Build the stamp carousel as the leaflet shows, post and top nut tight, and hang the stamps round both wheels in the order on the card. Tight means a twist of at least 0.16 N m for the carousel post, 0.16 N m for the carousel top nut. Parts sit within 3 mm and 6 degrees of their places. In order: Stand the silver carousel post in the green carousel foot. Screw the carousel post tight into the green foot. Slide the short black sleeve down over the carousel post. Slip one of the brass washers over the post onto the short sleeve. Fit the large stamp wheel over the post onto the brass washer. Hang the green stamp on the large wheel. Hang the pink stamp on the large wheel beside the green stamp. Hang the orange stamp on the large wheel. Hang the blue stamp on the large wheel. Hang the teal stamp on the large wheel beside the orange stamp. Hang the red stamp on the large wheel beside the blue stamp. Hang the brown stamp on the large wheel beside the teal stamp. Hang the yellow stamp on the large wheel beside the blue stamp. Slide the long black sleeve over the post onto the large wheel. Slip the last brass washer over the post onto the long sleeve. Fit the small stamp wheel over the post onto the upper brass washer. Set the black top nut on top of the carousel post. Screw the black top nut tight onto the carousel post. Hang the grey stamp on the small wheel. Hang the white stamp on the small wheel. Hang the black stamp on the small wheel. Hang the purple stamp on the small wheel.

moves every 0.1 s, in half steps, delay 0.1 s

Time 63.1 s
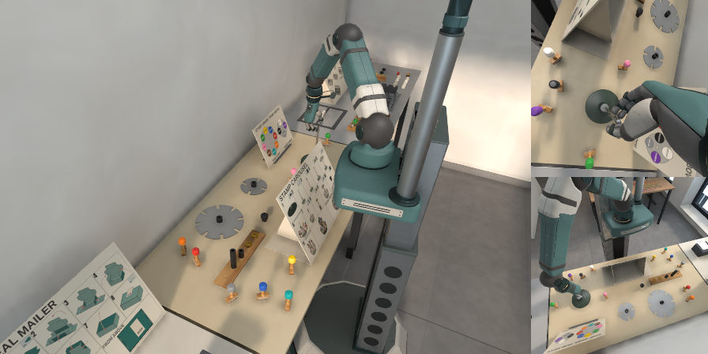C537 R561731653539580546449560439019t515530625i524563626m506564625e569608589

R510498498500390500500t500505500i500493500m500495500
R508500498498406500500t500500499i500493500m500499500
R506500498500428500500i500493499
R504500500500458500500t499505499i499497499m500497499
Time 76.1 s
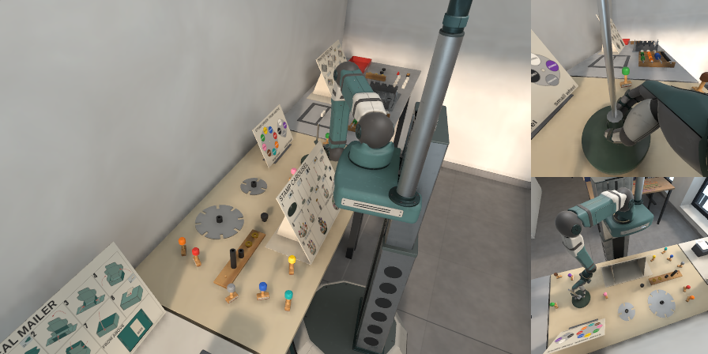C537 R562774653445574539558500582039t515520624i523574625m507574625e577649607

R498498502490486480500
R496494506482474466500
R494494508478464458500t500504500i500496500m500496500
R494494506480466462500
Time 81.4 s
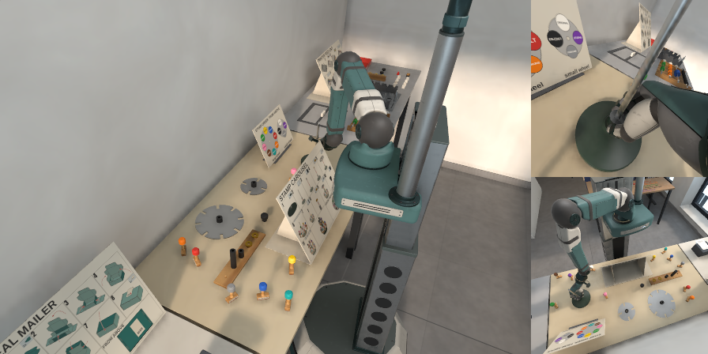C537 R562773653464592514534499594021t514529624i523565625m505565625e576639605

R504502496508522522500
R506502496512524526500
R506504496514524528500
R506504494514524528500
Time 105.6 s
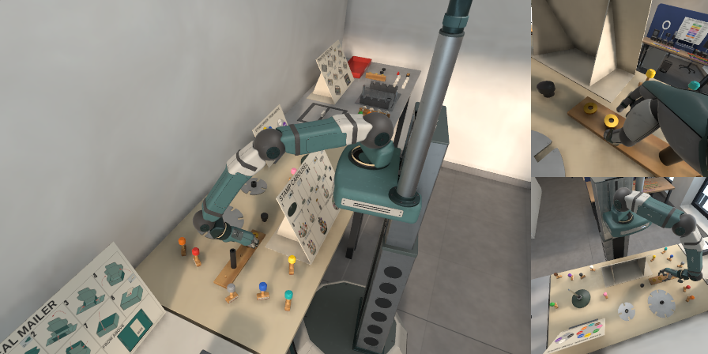C537 R484778511515589543594500467023t515520624i515574625m506543575e503664506

Rt500504500i500496500
R500500502500500502500t500503500
Rt500503500i500496500
R500500502500500500500t500504500i500496500
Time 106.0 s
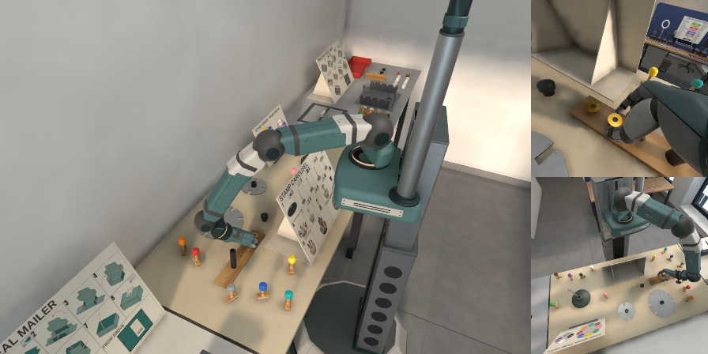C537 R485779511515589542594500466016t515525624i516569625m506543575e503664507

R500500500
Rt499504500i499496500
Rt500501500i500499500
Rt500505499i501496499m500500498
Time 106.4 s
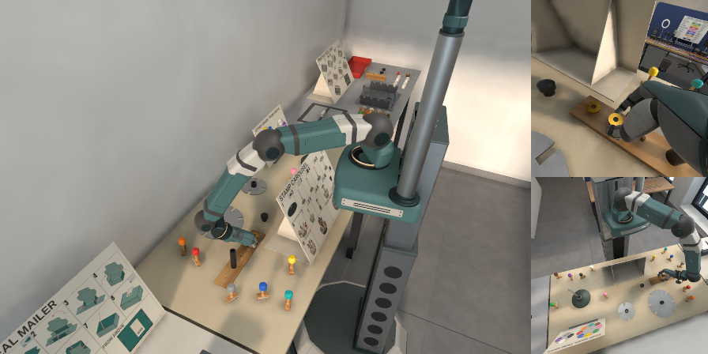C537 R485779511515589542594500466013t516527625i515567625m506543575e503664507

Rt500509498i501492498m500500497
Rt500510497i501491497m500500497
Rt500508498i501492498m500500497
Rt500505499i501494499m500500497
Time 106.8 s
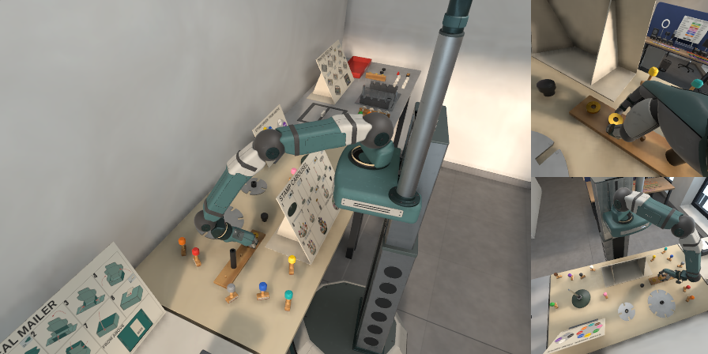C537 R485779511515589542594500467011t516529624i516566625m506543572e503664507

Rm500500497
Ri500494499m500500497
Rm500500497
hold
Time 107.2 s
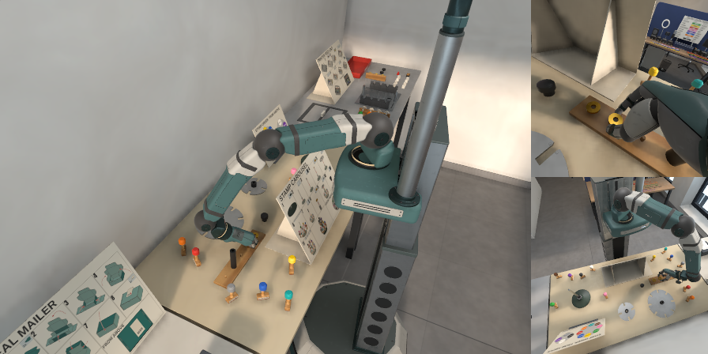C537 R485779511515589542594500467011t516528624i515566625m506544568e503664507

Rm500501497
R500494500
R500484500
R498470500
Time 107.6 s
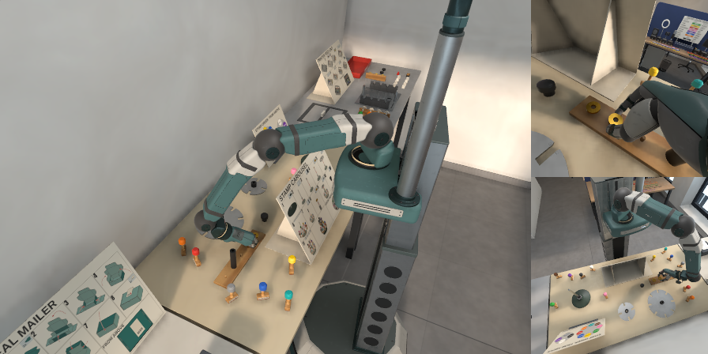C537 R485778511515589542594500467012t515528624i515566625m507544565e503663507

R496460502502502502500
R492452512506510506500
R490452524512522512500
R496454546520538520500
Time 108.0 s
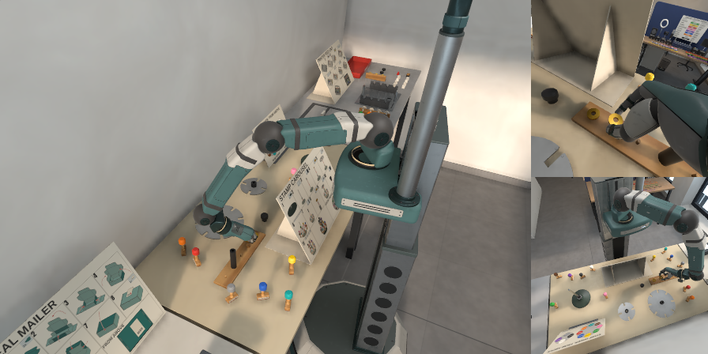C537 R483768514514588545591506460012t515528624i515566625m507545564e503653509

R508454566528556528500t500508498i501493498
R524452586534574534500t500509498i501492498m500500499
R540450598538588536500t500511497i501490497
R552450606538596536500t501512497i502489497
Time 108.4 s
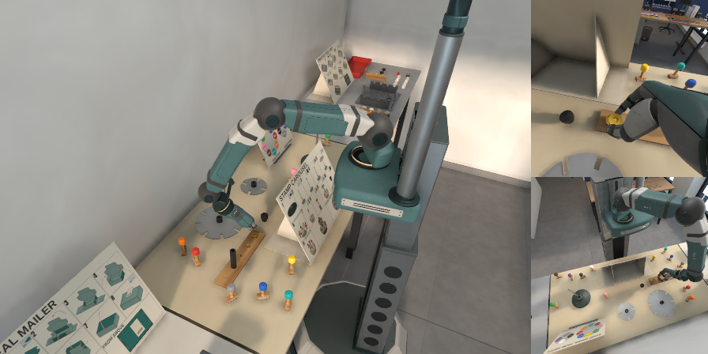C537 R486760528518581555565532431011t515528624i515565625m507545564e506633522

R556450606534600534500t501513496i502488496
R558450606532604532500t501514496i502487496m500501499
R560450606530608530500
R562452606528610530500
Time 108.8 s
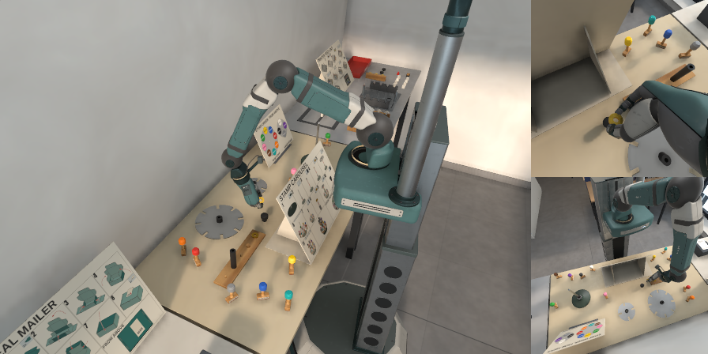C537 R499750550540575553496559419011t515529624i515565625m507545563e517614541

R564454606524612528500
R566454606522614526500
R566454606520616526500
R568454608520616528500
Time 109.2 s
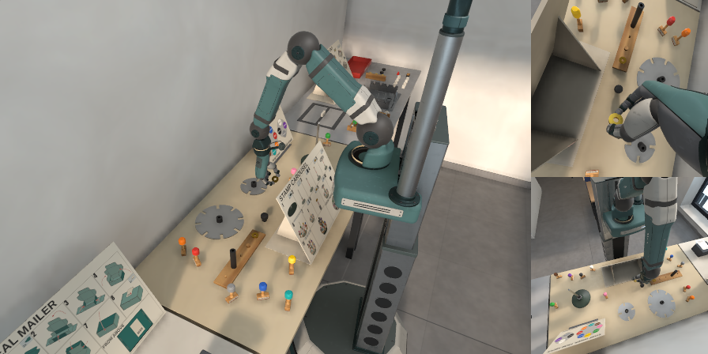C537 R513740571558578525432563462011t515529624i515565625m507545563e536600556

R572454612520616530500
R578454614518616530500
R584454616518616532500
R588456618518612532500
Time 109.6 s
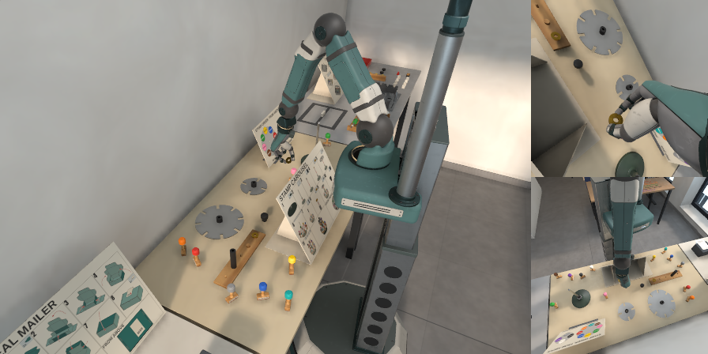C537 R528731592546588490419546536011t515529624i515565625m507545563e556591562

R592458618518610534500
R594462616520606536500
R596464614522602538500
R596468614522598540500
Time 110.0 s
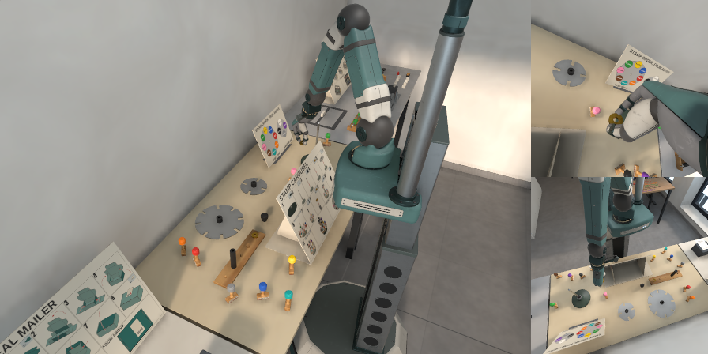C537 R543723614508598480462522590011t515529624i515565625m507545563e571587564

R594474614524592542500
R590484610524582540500
R582494606524572538500
R566504590520556532500
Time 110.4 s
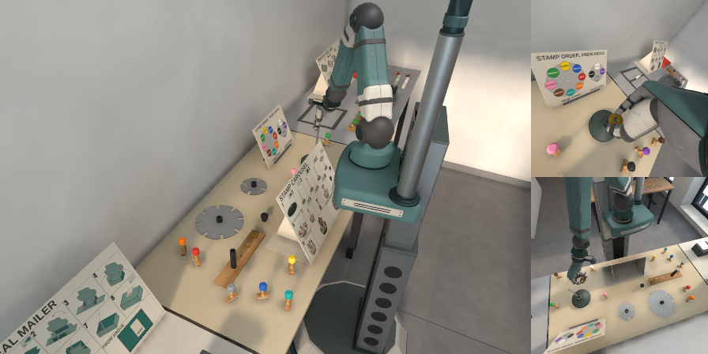C537 R560718637472596502520504598011t515529624i515565625m507545563e579589570

R548510572516540524500
R528512548510522514500
R514512528506510506500
R506508512t500511497i502489497
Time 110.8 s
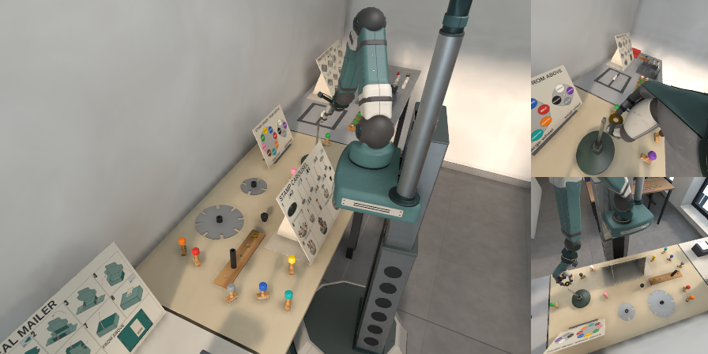C537 R567720651460590519543501590011t515529624i515565625m507545563e582594577

Rt500507499i502494499
Rt500505499i501495499
Rm500499501
hold
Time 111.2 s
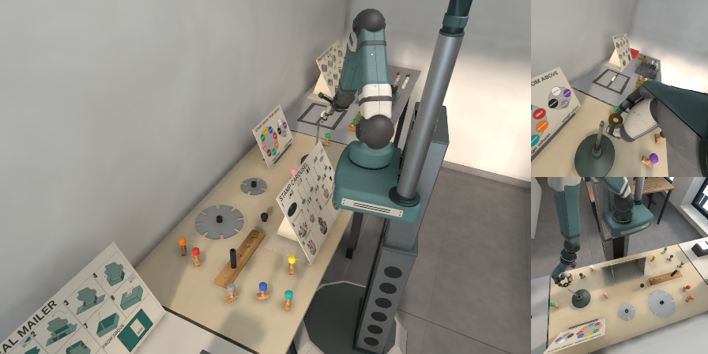C537 R568720652460589520544500590012t515528624i516566625m507545563e582595578

hold
R494502502
R486504504498498500500
R478508506496496500500
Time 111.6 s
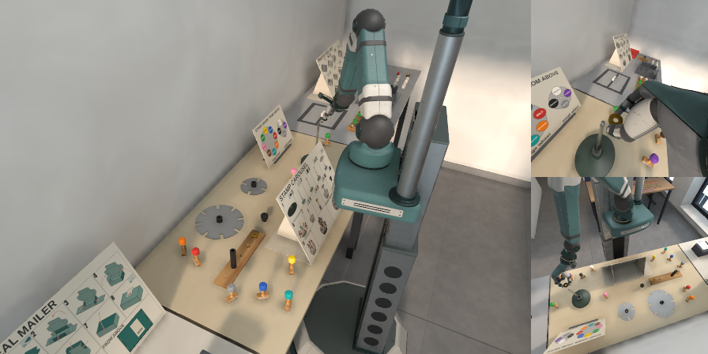C537 R567721652459589519543500590012t515528624i515566625m507544563e582595578

R474512506496494500500
R476514506498494500500
R484518504498496500500
R492520502
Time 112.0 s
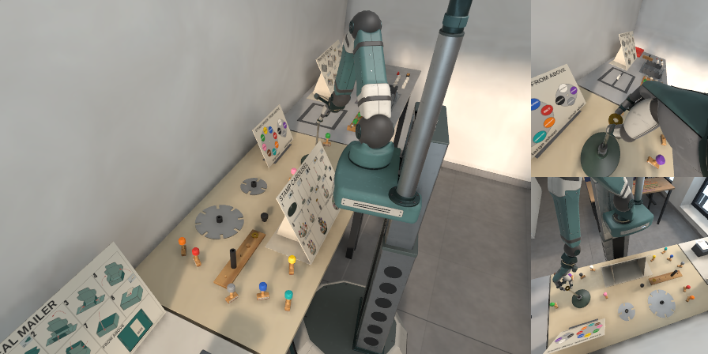C537 R562724653459590516540502591012t515528624i515566625m507544563e580597580

R498518500
R500516500
R500512500
R500508500
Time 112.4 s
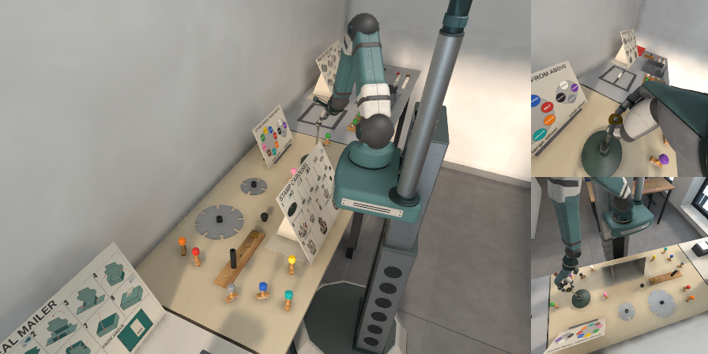C537 R562727653459590516540502592012t515528624i515566625m507544563e579600583

R500506500
hold
hold
hold
R500508498
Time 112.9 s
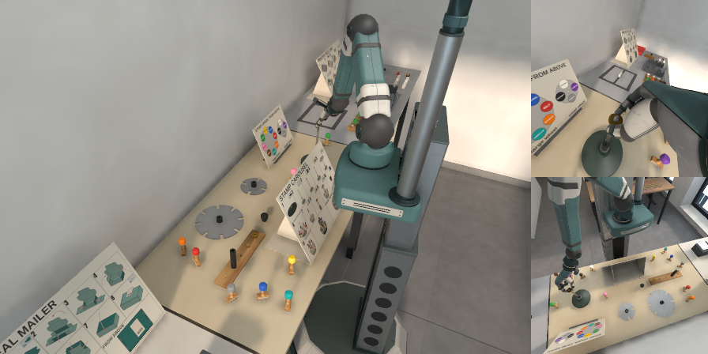C537 R562728653459590516540502592012t515528624i515566625m507544563e579600583

R500518498
R500534500
R500550500
R500566500
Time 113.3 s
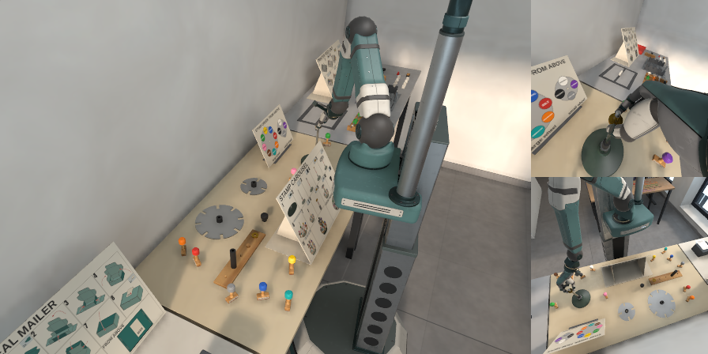C537 R562734653459590515540503592012t515529624i515566625m507544563e578605588

R500574500
R500578500t501506498m500500501
R502578500t501508498i501492498
R502574500t501506499i501494499m500500499
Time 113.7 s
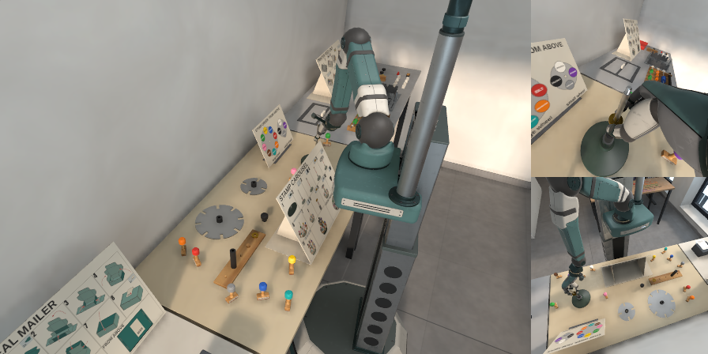C537 R562750653459590515540503592011t515529624i515566625m507544564e577618597

R502566500t500508498i501492498
R500552498t500506499i501494499
R500536500
R502522500m500500501
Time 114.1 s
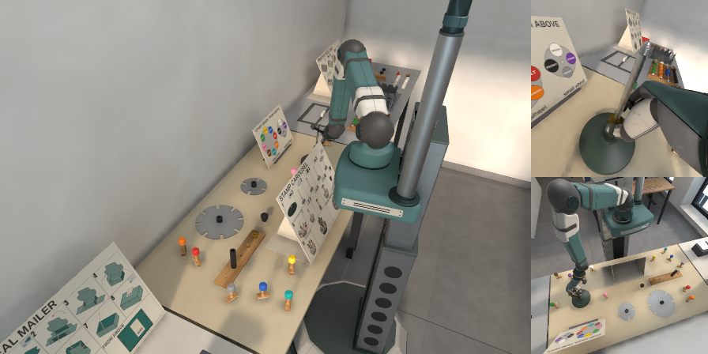C537 R562761653459590515540503592011t515529624i515566625m507544563e577628602

R502510500t501505499
hold
hold
Rt500504499i500496499
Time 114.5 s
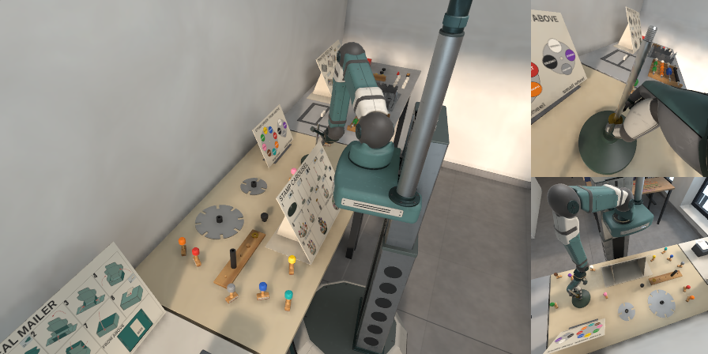C537 R562763653459590516540502592012t516529624i516566625m507544564e577629602

Rt500501500i500499500
Rt500499500i500501500
Rt500497500i500503500
Rt500495500i500505500
Rt500492500i500508500m500499505
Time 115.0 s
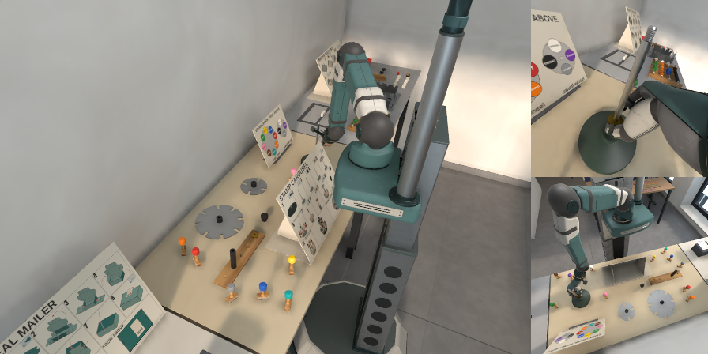C537 R562763653459590516540502592015t516526624i515568626m507544564e577629602

Rt500494500i500505500m500500506
Rm500500506
Rm500500505
Rm500499504
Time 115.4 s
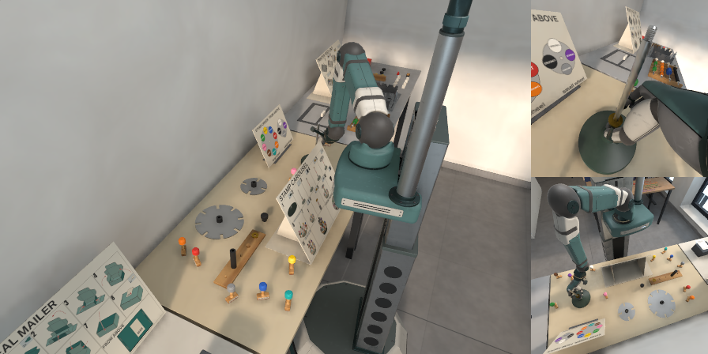C537 R562763653459590515540502592024t515520624i515574626m507544570e577629602

hold
Rm500500502
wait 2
R506498498
R514496494500502500500
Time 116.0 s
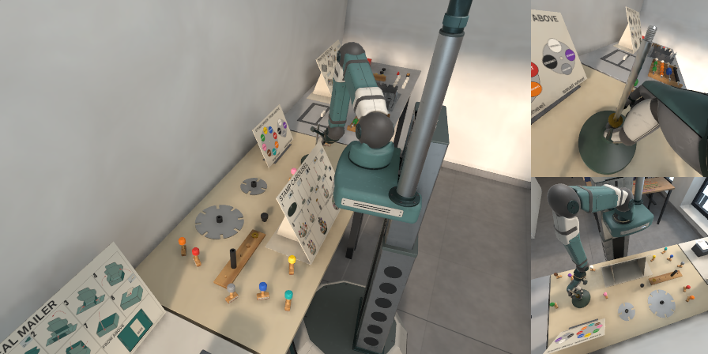C537 R562763653459590516540502592024t515519624i515574626m507543574e577629602

R524492490500504500500
R532488488500506500500
R536482486500508500500
R534482486500508500500
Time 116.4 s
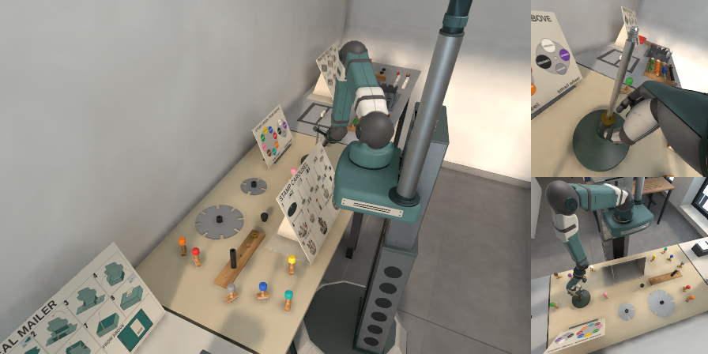C537 R567761651460590517543502590024t515519624i515574626m507543574e580626601

R524484490
R514488496500504500500
R506494498
hold
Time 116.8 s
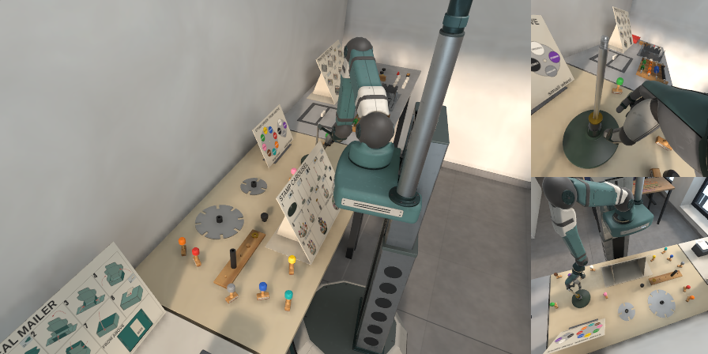C537 R571758649460590519547502588024t515519624i515574626m507543574e582624600

R502500500
hold
hold
Rt500497501i500505501m499500504
Rt499487502i502514502m499502521
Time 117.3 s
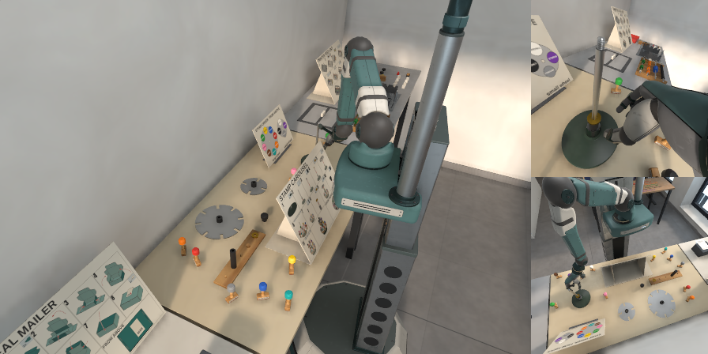C537 R572758649460590518547502588026t515519625i515575626m506543575e583624600

Rt500477500i504525500m498523541
Rt500474498i506525498m500555544
Rt500481497i507516497m501553527
Rm502536508
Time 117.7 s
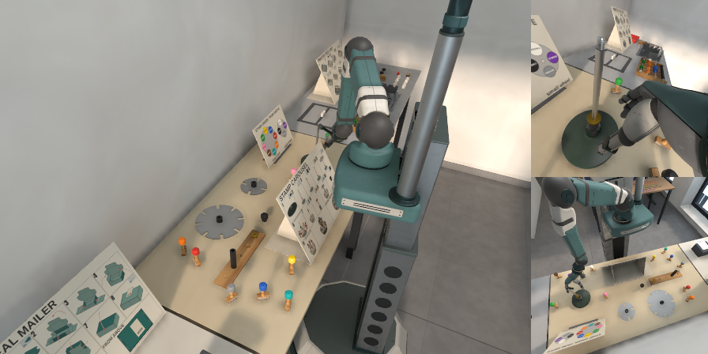C537 R572758649460590518547502588090t515491624i522603625m505589626e583624600

Rm501517500
hold
hold
R500492500
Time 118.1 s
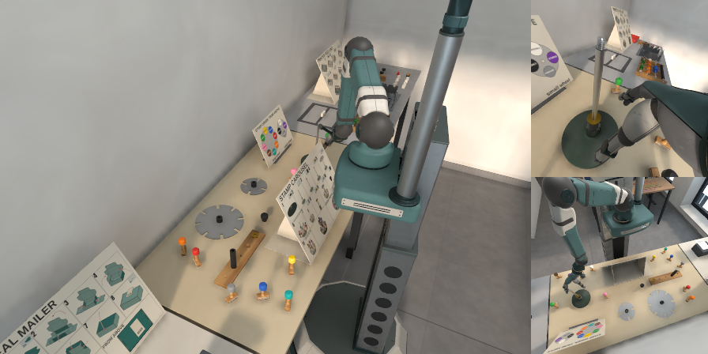C537 R572758649460590518547502588096t515488623i524605624m506606626e583624600

R500480500
R500460498
R502438496t500505501i500494501m500495500
R502414488t500511501i500488501m500489500
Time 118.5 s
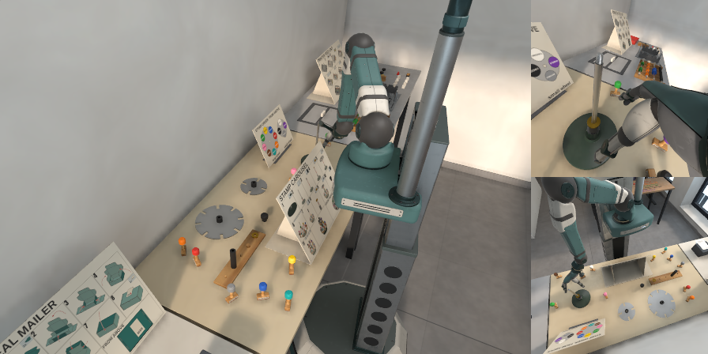C537 R572750649460590519547502588096t515489623i524603625m506605626e583617597

R500394480t500515501i500487500m500489500
R488382462500496500500t500513501i500489500m500489500
R472382446500492500500t500512500i500489500m500489500
R448398432500486500500t500511500i500488500m500488500
